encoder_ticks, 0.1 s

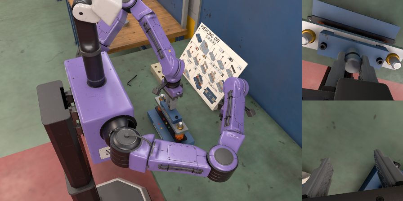R joints 84 36 97 91 -57 -115 -34, 541 -140 153, 0 0 -100, -81 -59 0, 72. L joints 137 16 55 121 -36 -67 105, 355 25 186, 1 0 -100, 13 -99 0, 27. Torso joints 812. Base. Camera -37 -735 1077, 26 65 -71, 93 -37 -1
2999,2459,3157,3078,1398,743,1659,72,3605,2234,2678,3423,1633,1288,3247,27,812,0,0,2048

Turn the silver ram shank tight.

2998,2459,3158,3077,1397,744,1657,72,3497,2289,2761,3416,1570,1180,2866,0,812,0,0,2048
